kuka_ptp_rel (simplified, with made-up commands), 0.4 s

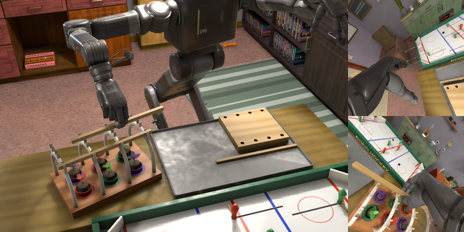R joints 66 93 -53 89 92 -64 -5, 429 -583 238, 0 -3 -100, 100 0 0, 9, tips 15 34 124, 24 58 125, 6 58 125, -10 42 56, -22 42 51. L joints 100 10 -48 66 47 -106 38, 599 80 426, -1 0 -100, -100 0 1, 96, tips 15 12 123, 21 -106 124, 4 -106 125, -13 -107 122, -28 -104 102. Torso joints 286. Base. Camera 1406 -931 979, -71 40 -58, 50 87 -2

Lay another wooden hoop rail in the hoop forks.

R: PTP_REL {A1 -2.03, A2 2.13, A3 -2.61, A4 -8.72, A5 8.42, A6 2.69, A7 -14.00}
R: GRIP(0.0)
R: SET_index({index_x -0.2, index_y 1.2, index_z 0.4})
R: SET_middle({middle_x 0.3, middle_y -1.2, middle_z -1.0})
L: PTP_REL {A1 -0.03, A2 0.07, A3 0.03, A4 0.01, A5 0.02, A6 0.02, A7 -0.04}
